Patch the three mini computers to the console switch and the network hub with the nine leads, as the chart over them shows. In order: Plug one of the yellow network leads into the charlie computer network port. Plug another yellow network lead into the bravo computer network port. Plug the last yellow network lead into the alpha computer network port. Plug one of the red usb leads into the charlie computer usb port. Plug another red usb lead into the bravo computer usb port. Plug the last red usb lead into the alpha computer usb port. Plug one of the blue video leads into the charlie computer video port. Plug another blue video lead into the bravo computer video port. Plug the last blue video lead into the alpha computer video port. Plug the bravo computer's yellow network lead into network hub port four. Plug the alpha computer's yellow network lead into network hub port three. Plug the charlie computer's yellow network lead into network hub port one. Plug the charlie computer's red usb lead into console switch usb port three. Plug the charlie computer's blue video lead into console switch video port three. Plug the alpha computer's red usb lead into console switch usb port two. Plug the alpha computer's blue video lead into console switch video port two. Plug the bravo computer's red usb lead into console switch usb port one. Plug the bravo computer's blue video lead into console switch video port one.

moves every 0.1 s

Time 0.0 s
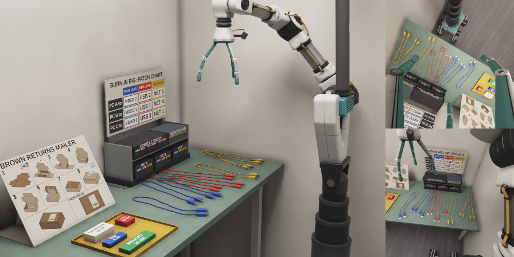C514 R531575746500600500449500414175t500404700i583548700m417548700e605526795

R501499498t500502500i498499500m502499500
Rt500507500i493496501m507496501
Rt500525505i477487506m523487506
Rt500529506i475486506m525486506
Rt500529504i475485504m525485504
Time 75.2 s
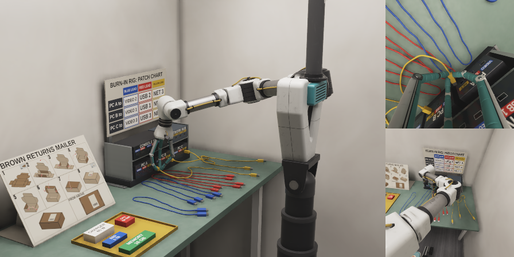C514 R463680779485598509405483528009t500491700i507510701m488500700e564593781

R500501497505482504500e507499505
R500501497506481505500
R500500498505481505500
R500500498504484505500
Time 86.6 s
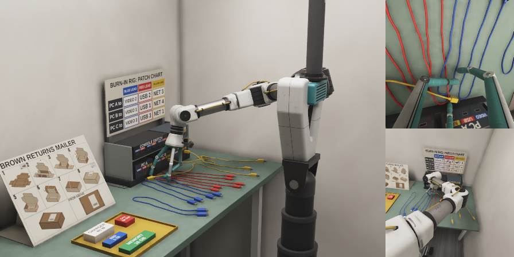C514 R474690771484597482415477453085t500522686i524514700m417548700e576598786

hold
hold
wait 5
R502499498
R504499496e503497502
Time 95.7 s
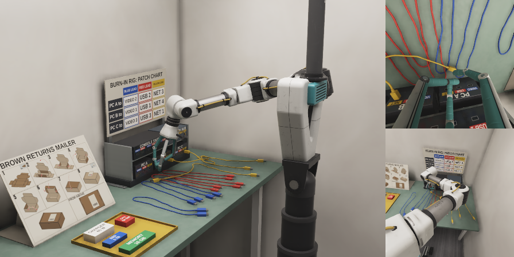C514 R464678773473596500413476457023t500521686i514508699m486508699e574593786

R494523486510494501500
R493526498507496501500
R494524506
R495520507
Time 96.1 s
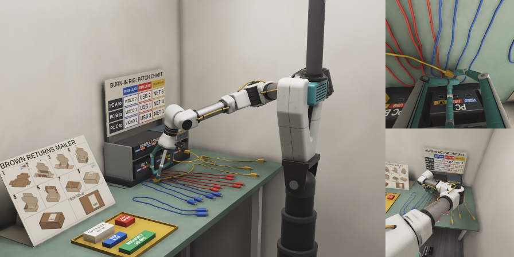C514 R462687771472596508416480450023t500521686i514508699m486508699e570597783

R497514505
R498509502
R498504500
hold
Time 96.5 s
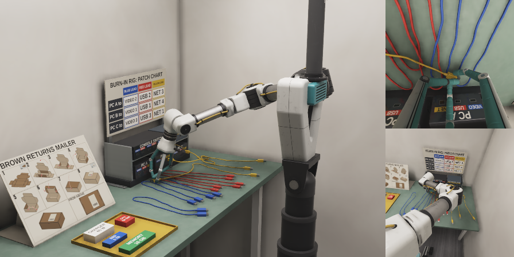C514 R461691773472596508416479450022t500521686i513508699m486508699e569600782

Ri500500501
hold
Ri500500501
Ri500500501m502499500
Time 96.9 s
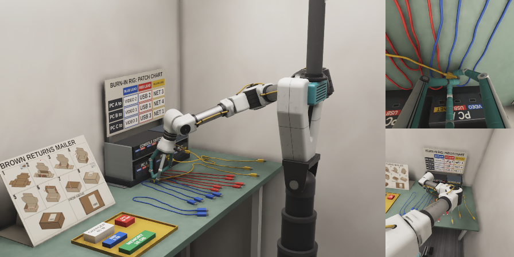C514 R460691773472596508416479450022t500521686i513507699m486508699e569600782

Ri491495501m506496500
Ri488493501
Ri488493500m508496500
Ri485492497m513496498
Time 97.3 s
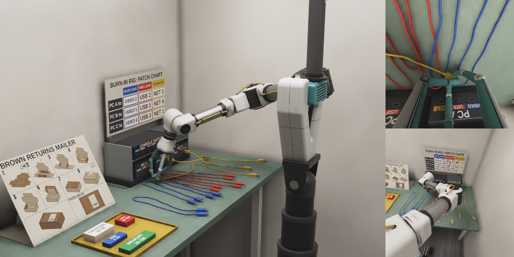C514 R460691773471595508416479450018t500521686i509505702m486505701e569600782

Ri484492494m519496496
Ri486495493m525495492
Ri490498494m528497490
Ri492503495m529499490
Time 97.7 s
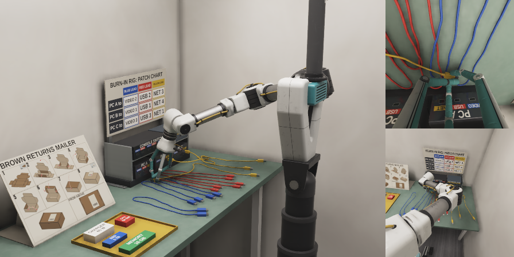C514 R460691773471595508416479450016t500521686i510502701m488504702e569600782

Ri491505495m529501490
Ri486505494m528499490
Ri479504493m525495490
Ri473502493m521490490
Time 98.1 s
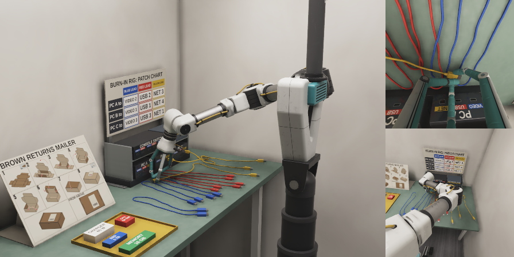C514 R460691773471595508416479450020t500521686i515507699m494510701e569600782

hold
hold
hold
R500496498
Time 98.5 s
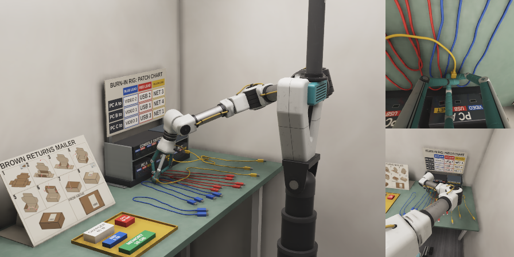C514 R460692773472596508416479450020t500522685i504519699m505494693e569600782

R500492496i504480500m482514508e498494501
R500487490i502479500m479516510
R500485484i499477498m480519509
R499486478i493474494m484527506
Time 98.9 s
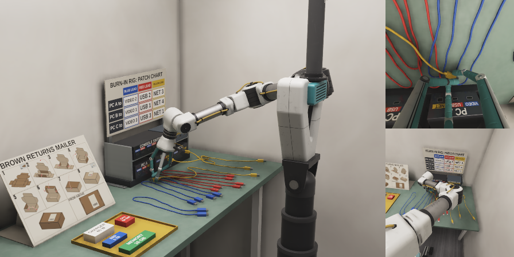C514 R460689771472596508416479450019t500521685i510502701m486507701e569598782

R498489474i491481493m492520503
R498492472i497497498m501503500
R498494472i502512502m510487497
R499496476i505517504m511482496
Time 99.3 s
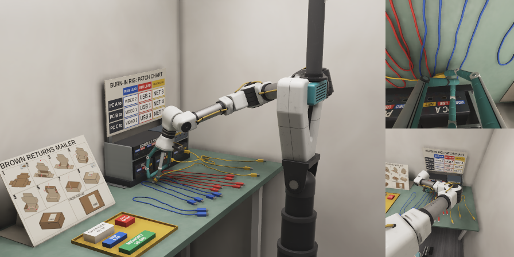C514 R459686762472595508416479450022t500521685i502492696m485517702e567598781

R500498484i505512503m507488497
Ri503506502
Rm502498500
Rm501499500
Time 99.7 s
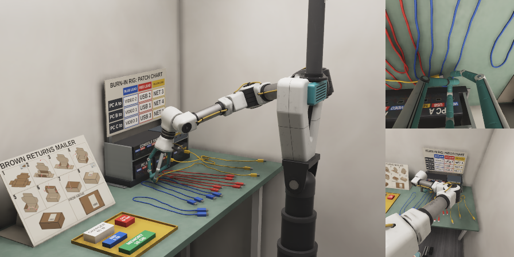C514 R459685758472596508416479450013t500521685i507504699m492505700e566598780

Ri506504500m495503500
hold
hold
hold
hold
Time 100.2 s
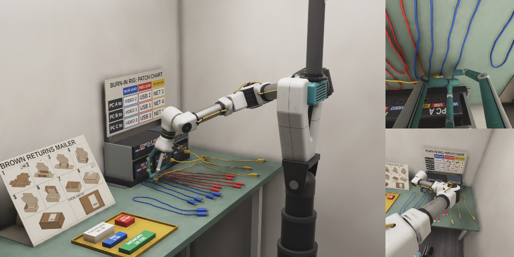C514 R459685758472596508416479450022t500521685i513508699m487508700e566598780

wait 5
R501495500
R501491502500501500500
R501486508499509498500
R501484513497518496500
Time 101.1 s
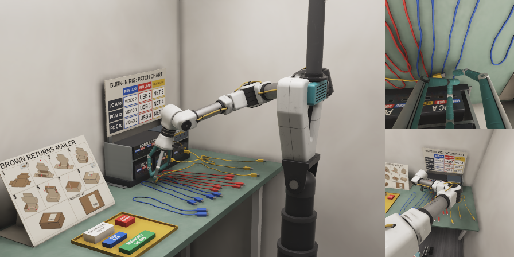C514 R460683760473596509413480454022t500521685i513508699m487508700e566597781

R500484518495530493500
R500486521493538491500
R500488523491542491500e481494489
R500490523490542492500e485495490
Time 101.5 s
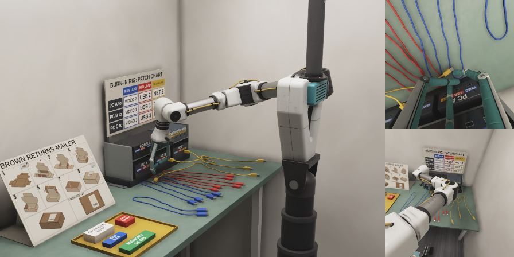C514 R460679768487599509401487497022t500521685i513508699m487508700e561595778

R501492522490538495500e488497493
R501493519492532496500e492498494
R501495514494521498500
R501496510497512499500
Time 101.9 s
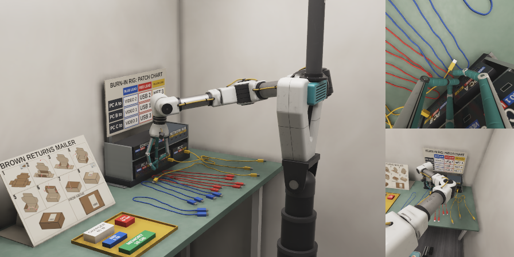C514 R461677774493600503406493533022t500521685i513508699m487508700e558594776

R501497505
hold
hold
hold
Rt500484509i496498500m504498500
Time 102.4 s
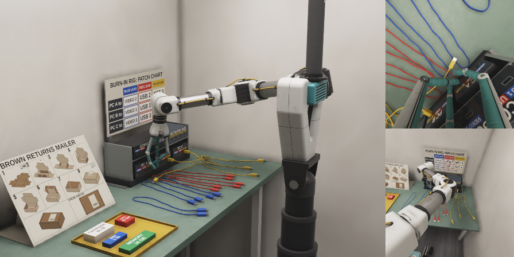C514 R461677775493600502407493535022t500521685i513508699m487508700e558594776

Rt500476511
Rt500478509i497498500m503498500
Rt500481505
Rt500482503
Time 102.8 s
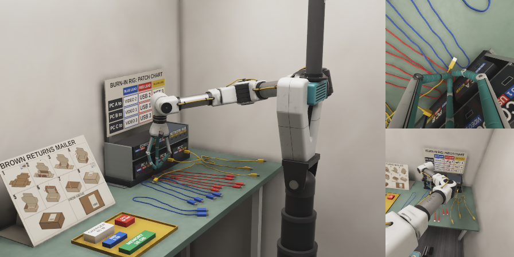C514 R461677775493600502407493535006t500494697i510506700m490506700e558594776

Rt500483502
Rt500486501
hold
hold
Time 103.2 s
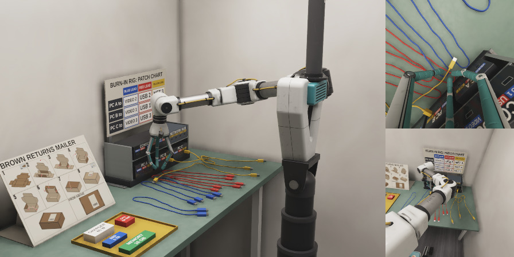C514 R461677775493600502407493535019t500475699i510506699m490506700e558594776

hold
hold
R500500498
R498502497
R496506495500499499500
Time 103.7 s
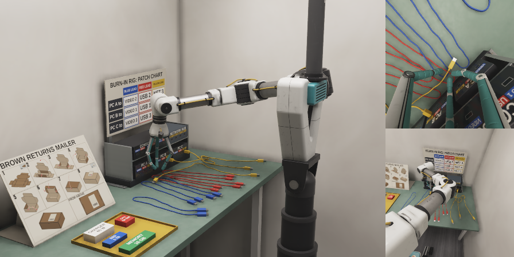C514 R461677775493600502407493535020t500474699i510506699m490506700e558594776

R493510494499499498500
R492515493499498497500
R491518493499498496500
R493520494500498497500
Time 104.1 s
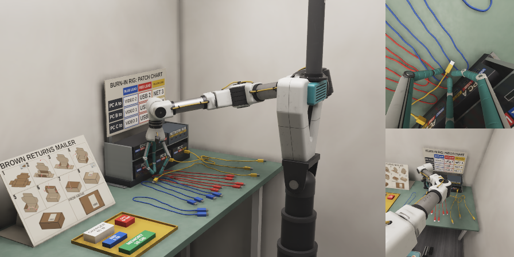C514 R458683773497600501406497533020t500474699i510506699m490506700e552596771

R494519495500498498500
R497517496
R498514498
R500510498
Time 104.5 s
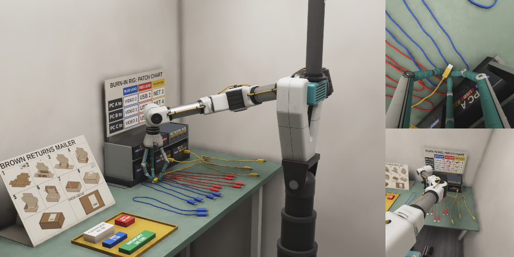C514 R457689772499600501405498532020t500474699i510506699m490505700e549599767

R500507499
hold
Rm500502500
Rm500504500
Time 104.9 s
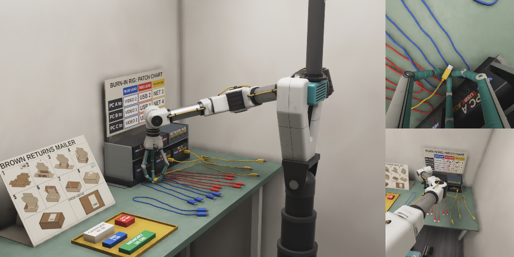C514 R457691772498600501405498532019t500474699i510506699m491504699e549600766

Rm500505500
Rm500507500
Rt500511500i498499500m500504500
Rm503502501
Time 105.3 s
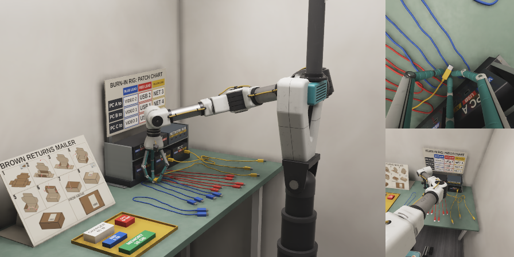C514 R457691772498600501405497532015t500480700i509505700m491506699e549600767

Ri498499500m505500501
Rt500506500i498498500m506498501
Rt500508499i497496499m505496499
Rt500510498i496494499m503494498
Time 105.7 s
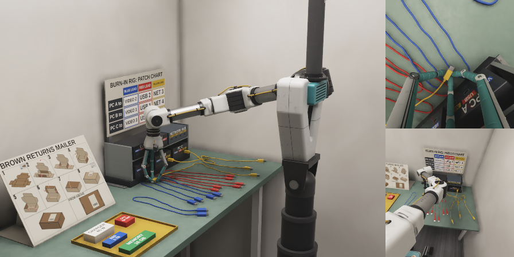C514 R457691772498600501405498532011t500483701i508506700m494506701e549600766

Rt500511497i495493498m501493497
Rt500512495i495492497m499492495
Rt500513494i495491496m496491495
hold
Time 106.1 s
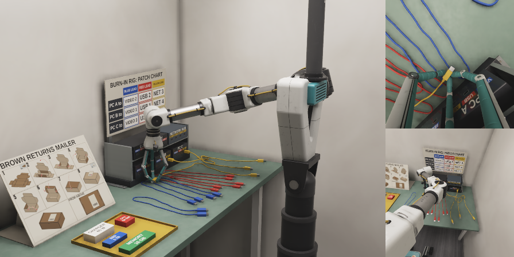C514 R457691772498600501405498532010t500482699i505505699m491503698e549600766

hold
hold
hold
R502495499
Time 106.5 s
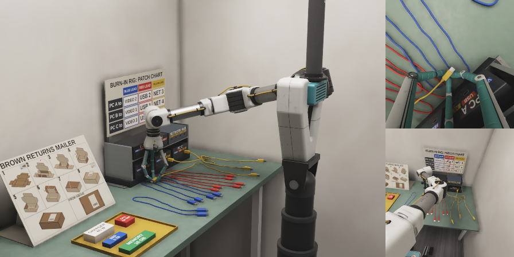C514 R457691772498600501405498532010t500482699i504505698m490503697e549600766

R503492498
R504487493
R505485486
R503485478t500504501i506498502m506502503
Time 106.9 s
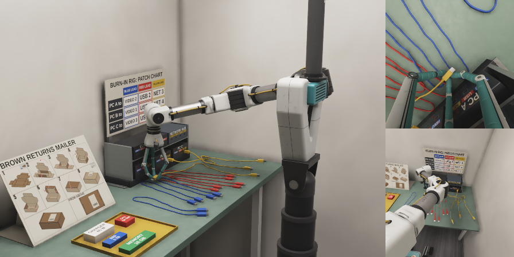C514 R458687770498600501405498532011t500483699i504506698m490503697e550599768

R501487474t500505501i509496503m512500502e499494501
R499491471t500507501i511495503m513500502
R498493470t500509499i507493501m509496501
R497496470t500510497i500495499m501493499
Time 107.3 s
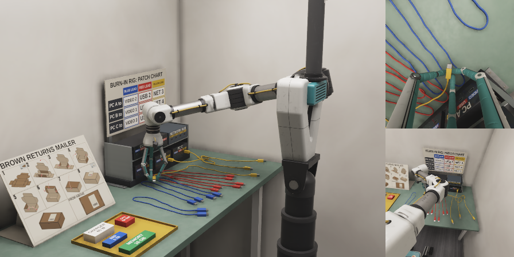C514 R457684760498600501405498532014t500484702i515502702m502508702e550598768

R496497469t500510495i492497496m491489497
R496500469
R496502469
R497506471t500502499i495499499m495497499
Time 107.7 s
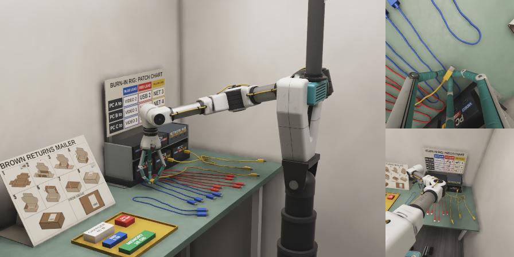C514 R456685750498600501405498532011t500483700i508506699m493505700e547599766

R497509472t500503499i495497500m496496499
R498512477t500505498i496495500
R499514482t500508497i498493499m499496499
R500512489t500510497i501491499m502496500e496504494
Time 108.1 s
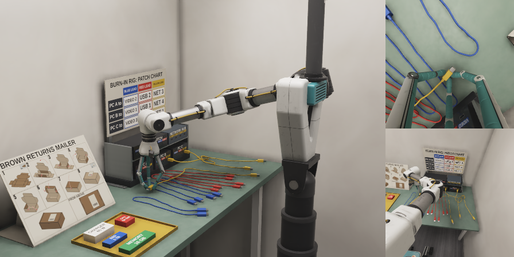C514 R455689743499600501405498532012t500482700i505506700m490504699e545602762

R500509494t500512497i504489498m505497500
hold
R500501498
Rt500502500i498500499m499498500
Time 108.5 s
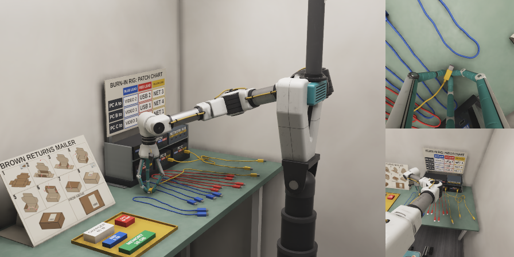C514 R455691742498600501405498532011t500483700i510504700m494506700e545602761

Rt500504499i495500498m496496499
R501499499t500506499i493500498m495495499
Rt500509498i494498498m495494498
Rt500510498i496495499m498494499
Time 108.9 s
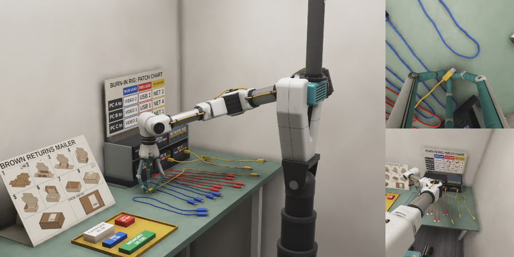C514 R455691742498600501405498532012t500483700i504508699m488504699e545602761

Rt500511497i500491499m502494499
Rt500495498i510501499m494499499
Rt500490498i512503498m491501499
Rt500490497i510504497m487503498
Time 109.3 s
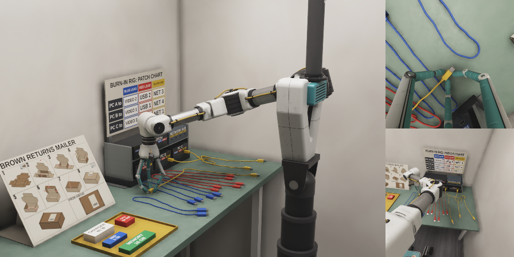C514 R455691742498600501405498532026t500476698i513509697m482504698e545602761

Rt500489500i507506500m495505500
Rt500498501i502502502m503504501
Rt500503502i500499503m506502502
Ri498497502m505500501
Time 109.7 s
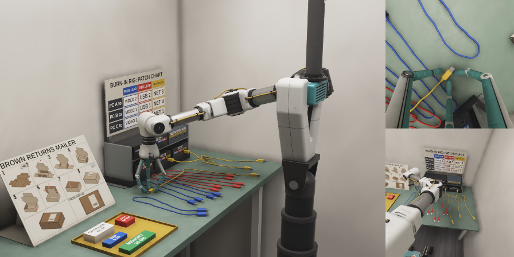C514 R455691742498600501405498532031t500473699i516511699m483509699e545602761

Rt500503501i499497501
Rm502500500
Rt500501500
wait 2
R500492499
R499486499500499500500
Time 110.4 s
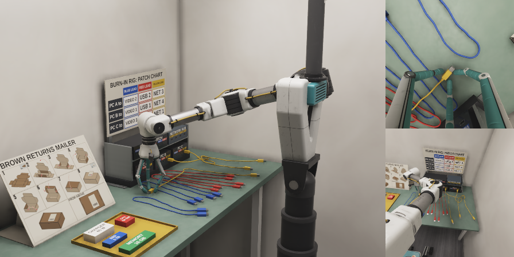C514 R455691742498600501405498532027t500476700i515509700m485508699e545602761

R497480499500491501500
R496480500501480502500
R496483500501466503500
R498487500501456504500
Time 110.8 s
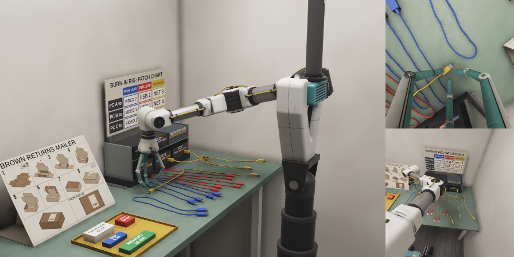C514 R453685742496600501401496512027t500476700i515509700m485508699e545599763

R498490500501451505500e506492510
R498491500500450505500e507491510
R498492501499450505500e506491509
R498492500498449504500
